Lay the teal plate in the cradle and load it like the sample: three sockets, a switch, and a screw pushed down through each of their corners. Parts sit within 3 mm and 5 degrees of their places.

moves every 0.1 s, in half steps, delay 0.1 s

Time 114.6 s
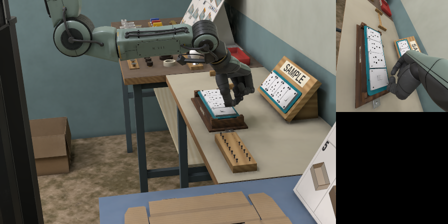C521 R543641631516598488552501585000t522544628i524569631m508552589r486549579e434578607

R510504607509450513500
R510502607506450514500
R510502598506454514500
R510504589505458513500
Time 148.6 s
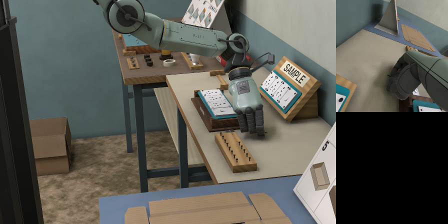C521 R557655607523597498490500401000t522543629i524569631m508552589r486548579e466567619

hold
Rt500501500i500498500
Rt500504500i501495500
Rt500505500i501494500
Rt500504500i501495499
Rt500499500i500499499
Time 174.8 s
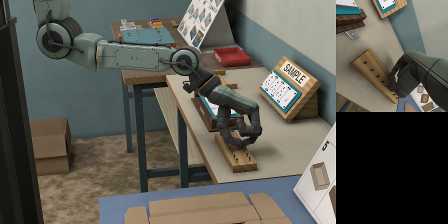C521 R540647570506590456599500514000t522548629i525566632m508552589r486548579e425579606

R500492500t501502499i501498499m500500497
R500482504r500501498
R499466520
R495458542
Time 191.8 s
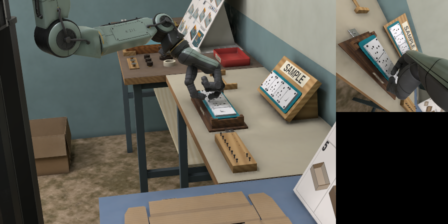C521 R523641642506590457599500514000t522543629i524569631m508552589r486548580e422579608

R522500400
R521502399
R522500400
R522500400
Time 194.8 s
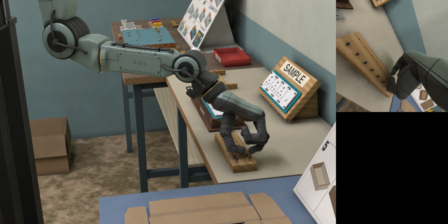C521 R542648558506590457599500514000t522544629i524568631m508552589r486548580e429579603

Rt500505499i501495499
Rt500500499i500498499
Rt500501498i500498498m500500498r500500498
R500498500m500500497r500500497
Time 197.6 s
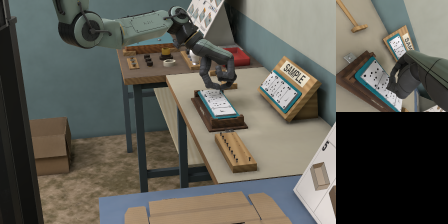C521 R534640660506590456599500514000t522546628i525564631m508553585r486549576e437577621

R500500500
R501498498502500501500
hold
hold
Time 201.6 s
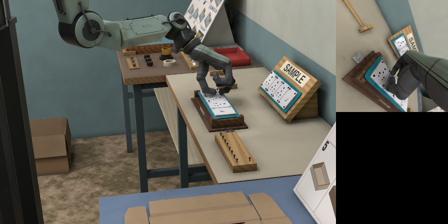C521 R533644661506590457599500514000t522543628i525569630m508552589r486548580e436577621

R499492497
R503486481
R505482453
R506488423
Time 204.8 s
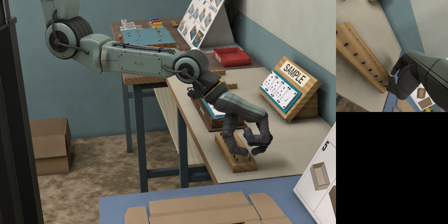C521 R542646552506590456599500514000t522543628i524570630m508552589r486548580e431579602

R500502500
hold
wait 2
Rt500503500i500497500
Rt500505500i500495500
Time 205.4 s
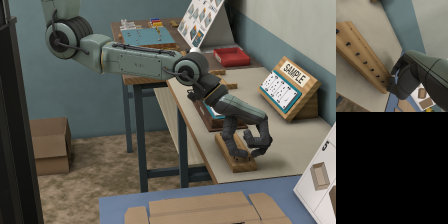C521 R542648552506590456599500514000t522543628i524570630m508552589r486548580e432578602

hold
Rt500504500i500495500
Rt500499500i500499500
Rt500500499i500499499m500500499r500500499
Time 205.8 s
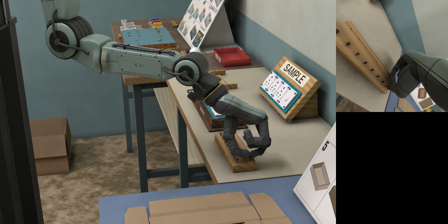C521 R542647552506590456599500514000t522547629i525565631m508552589r486548580e432578602

R500496500m500500497r500500497
R500488500502500501500t501502499i501498499m500500497
R498474508i500498499m500500497r500500497
R498460523
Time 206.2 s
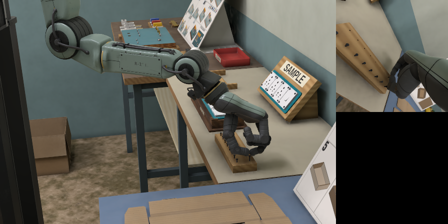C521 R542645553506590457599500514000t522547628i525565631m508552586r486549576e431579602

R495462551
R494480580
R492496598
R494500604t500501500
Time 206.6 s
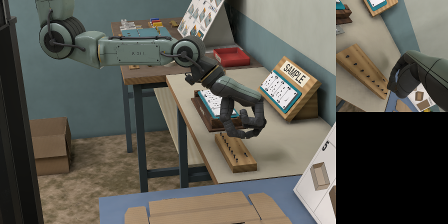C521 R541639569506590457599500514000t523548628i525564630m508552585r486549575e425579605

R494500604
R492500603
R490500602
R493498601
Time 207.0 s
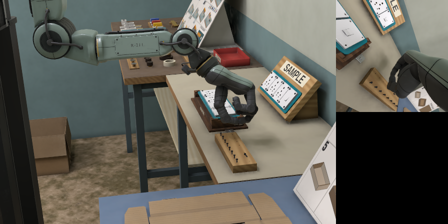C521 R539639589506590456599500514000t523548628i525564630m508552585r486549575e421579607

R493500601
R492500603
R492500603
R493498601
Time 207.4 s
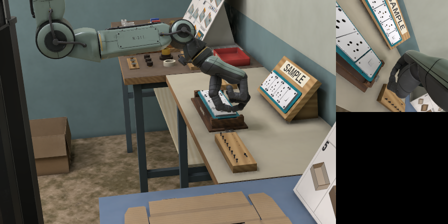C521 R537639614506590456599500514000t523548628i525564630m508552585r486549575e422579607

R493498601
R492500603
R492500603
R493498601
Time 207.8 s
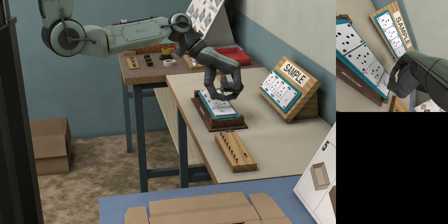C521 R535639637507590456599500514000t523548628i525564630m508552585r486549575e428579611

R494502590
R495510569
R497510543
R498504517
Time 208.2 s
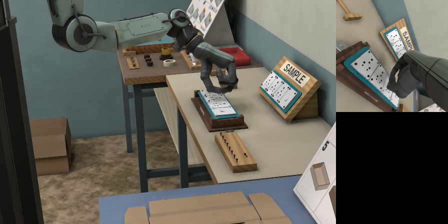C521 R534640651506590456599500514000t523548628i525564630m508552585r486549575e433578616

hold
R501500498502500501500
hold
R503494490504512502500
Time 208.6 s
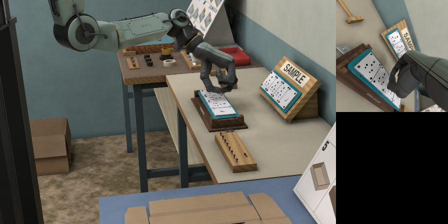C521 R534640652506590457599500514000t523548628i525564630m508552585r486549575e434578617

R504484469508530502500t500499500i500502500m500500502r500500502
R506484447512548499500t500497500i500504500m500500503r500500504
R507492435512560499500t500496500i500505500r500500504
R507498430514566498500m500500503
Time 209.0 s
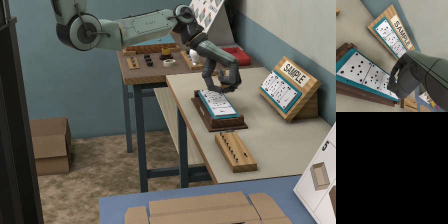C521 R535638645495593463599500487000t523546628i525567630m508552587r486548578e435578617

R507502427513568495500
R505504427512568493500
R504504428511568492500
R502506428509568491500
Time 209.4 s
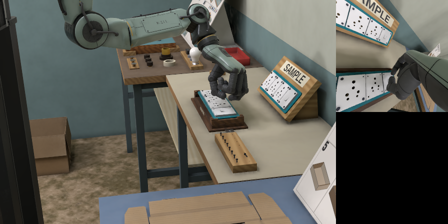C521 R536638630484597480580501440000t522544628i525570630m508552590r486548580e441577617

R504504428508568488500
R502506428506568487500
R501506429504566487500
R500504431503566486500
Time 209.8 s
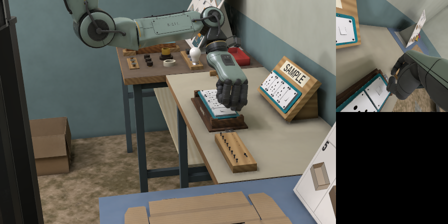C521 R536640613488599496534501406000t522544628i525570630m508552590r486549580e447575615

R498504430503568486500
R500506431501568485500
R502506432496566485500
R500506431494566486500
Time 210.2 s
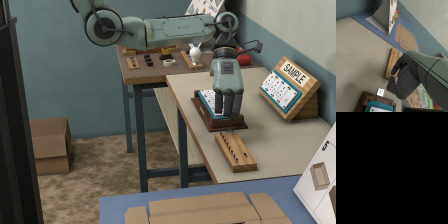C521 R537641600498600501489501401000t522544628i525570630m508552590r486549580e452574613

R501504434494566486500
R500504436494566486500
R500506436490568488500
R503508435487568489500
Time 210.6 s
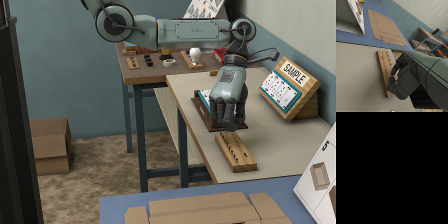C521 R537642585508600495442501419000t522544628i525570630m508552590r486549580e461571610

R503506435487566489500
R502510441488560492500
R503516453489550495500
R502514468493536496500
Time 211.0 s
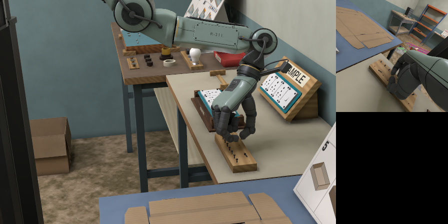C521 R538645571510598481411500455000t522544628i525570630m508552590r486549580e475564604

R501506485496518498500
hold
hold
R500500500
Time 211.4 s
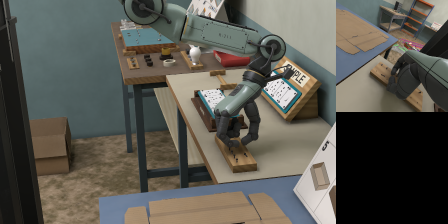C521 R538646567508597478406500466000t522544628i525570630m508552590r486549580e482558602

hold
R503502495
R505506485
R509510478
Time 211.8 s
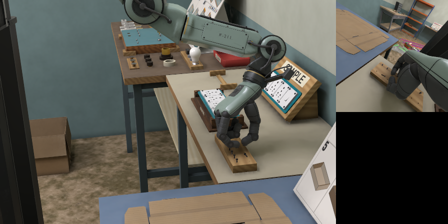C521 R539647566508597478406500466000t522544628i525570630m508552590r486549580e483557601

R509512478499502502500
R508512484
R504512493
R498510499
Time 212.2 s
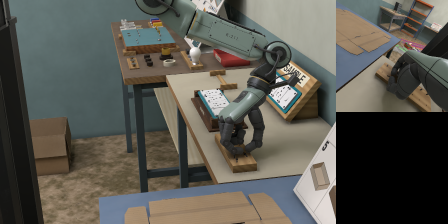C521 R540649562507597477406499466000t522544628i525570630m508552590r486549580e490551599

Ri499500501
Ri499500501
hold
hold
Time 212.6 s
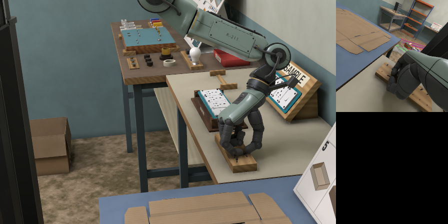C521 R540650563507597477406499466000t522543628i524569630m508552590r486549580e490551599

hold
R501502498501500498500
R502502496
hold
hold
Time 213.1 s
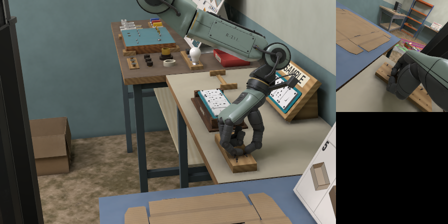C521 R540650563508597477406500467000t522543628i524569630m508552590r486549580e490551599

R501498498
R501496498i500501501
hold
hold
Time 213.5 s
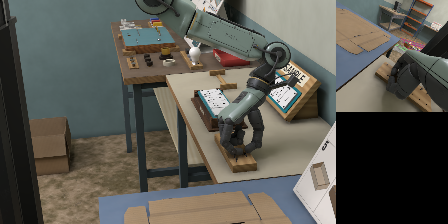C521 R540649563508597477406500467000t522543628i524569631m508552590r486549580e489552599

hold
hold
hold
hold
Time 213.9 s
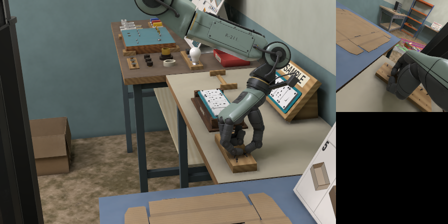C521 R540649563508597477406500467000t522543628i524569631m508552590r486549580e489552599

R498502499i499500500
R498504499
R501504498
hold
